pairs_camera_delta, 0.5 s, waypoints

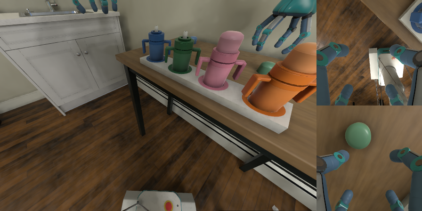R 364 -196 345, -1 71 71, -93 26 -27, 77, tips 0 -45 123, 45 0 123, 0 46 123, -45 0 123. L -173 -287 308, 0 71 71, 78 -44 44, 77, tips 0 46 122, 45 0 123, 0 -45 123, -45 0 123. Base. Camera 1002, 0 -71 -71

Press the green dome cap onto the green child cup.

R: position x=+50 y=+20 z=+22 rotation rx=+0.2 ry=+1.1 rz=+0.6 grip=+1 thumb thumb_x=+0 thumb_y=-1 thumb_z=+0 index index_x=+1 index_y=+0 index_z=+0 middle middle_x=+0 middle_y=+1 middle_z=+0 ring ring_x=+0 ring_y=+0 ring_z=+0 | L: position x=+0 y=+0 z=+0 grip=+1 thumb thumb_x=+0 thumb_y=+0 thumb_z=+0 index index_x=+0 index_y=+0 index_z=+0 middle middle_x=+0 middle_y=-1 middle_z=+0 ring ring_x=-1 ring_y=+0 ring_z=+0
